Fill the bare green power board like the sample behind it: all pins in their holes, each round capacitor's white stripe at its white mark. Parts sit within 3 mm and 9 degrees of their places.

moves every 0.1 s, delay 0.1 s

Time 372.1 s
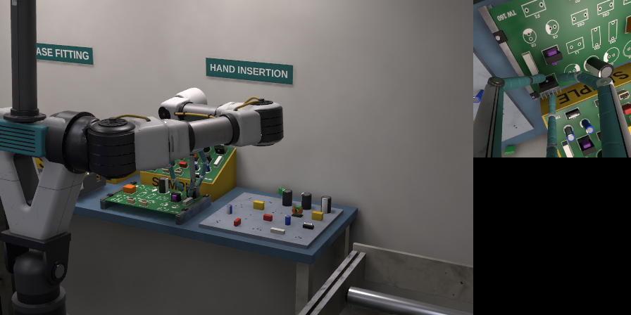C518 R463690762496597522477477595037t500478698i521511699m475514699e513612668

Rt500498501m503499500
R500498499m502499500
R500495498
R501489497t500499500
R500482495
R500477494
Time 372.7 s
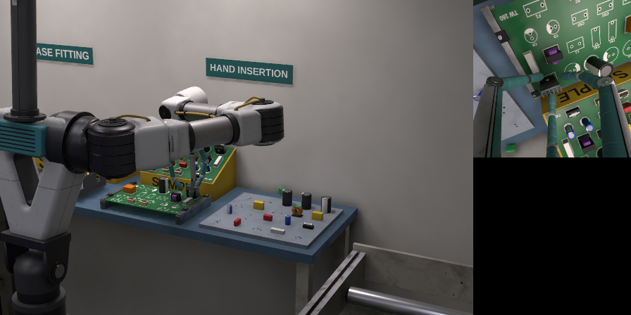C518 R464688762496597522477477595039t500474699i522513699m477513699e513612667

R499479495
R499485496
hold
hold
hold
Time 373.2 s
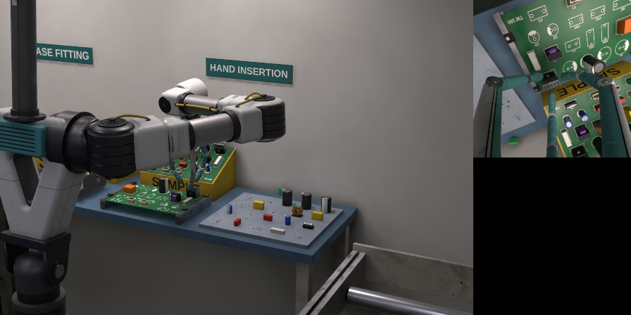C518 R464682761496597522477477595039t500474699i522513699m477513699e514609666

hold
R510498491501500498500t500502500i498499500m502499500
R523497481503500496500t500504499i495497499m505497499e515497474
R541496467503504494500t500512497i484491495m516491495e523497458
R552496457502509495500t500502500i497499500m503498500e526498448
R559498450500515496500t500497502i504503502m496502502e526500441
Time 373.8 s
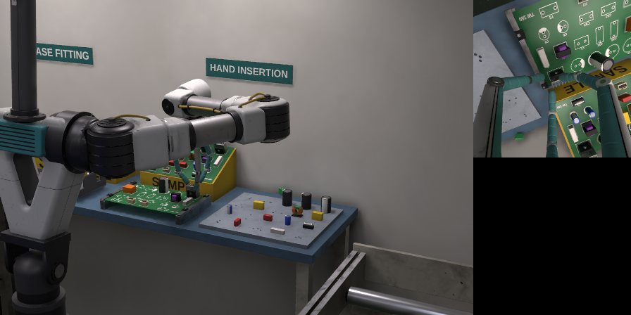C518 R470682756499597524477476594026t500479698i516509698m484509698e518608660

R562500447498520498500t500494502e523501440
R562503445496524500500e519500441
R561505445495526501500
R561507445493528503500
R561508445491528505500
